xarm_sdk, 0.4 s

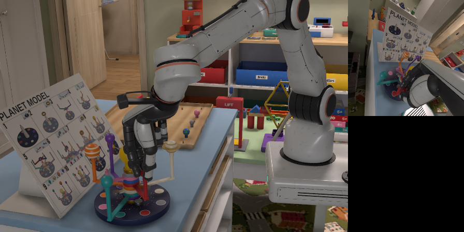R 489 431 142, -3 5 -100, 64 -77 -5, 9, tips 21 49 177, 33 78 178, 9 81 178, -14 61 79, -31 59 72. Base. Camera 268 1311 590, 16 -93 -33, -99 -16 -2
arm.set_servo_cartesian([489.0, 431.1, 142.2, -176.9, -0.5, 39.9])
arm.set_gripper_position(57)
arm.move_thumb(21.4, 49.2, 176.8)
arm.move_index(33.4, 78.3, 177.8)
arm.move_middle(9.2, 81.0, 177.6)
arm.move_ring(-14.1, 60.7, 79.5)
arm.move_little(-31.1, 59.4, 72.2)
base.move(0.0, 0.0, 0.0)

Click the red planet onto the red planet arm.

arm.set_servo_cartesian([488.9, 429.9, 146.0, -176.9, -0.1, 39.8])
arm.set_gripper_position(0)
arm.move_thumb(22.0, 62.4, 173.4)
arm.move_index(32.1, 74.1, 176.4)
arm.move_middle(9.0, 74.6, 175.3)
arm.move_ring(-14.3, 61.1, 79.1)
arm.move_little(-30.3, 58.7, 72.4)
